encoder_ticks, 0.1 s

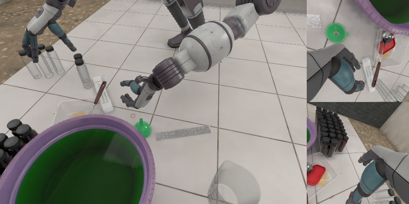R joints 128 8 -125 85 -143 57 -71, 824 117 283, 0 0 -100, 100 0 0, 119, tips 21 -14 152, 30 130 154, 6 130 155. L joints 34 26 3 86 67 -61 80, 625 309 135, 32 -92 -25, -15 -31 94, 39, tips 22 -28 153, 30 -88 155, 6 -88 154. Torso joints 75. Camera 789 845 650, -34 -59 -73, -87 50 -1
3499,2138,627,3016,425,2702,1240,119,21,-14,152,30,130,154,6,130,155,2440,2339,2081,3022,2815,1353,2963,39,22,-28,153,30,-88,155,6,-88,154,75

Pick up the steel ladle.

3499,2138,627,3016,425,2702,1240,119,21,-14,152,30,130,154,6,130,155,2460,2296,2089,2979,2834,1362,3018,39,22,-28,153,30,-88,155,6,-88,154,75
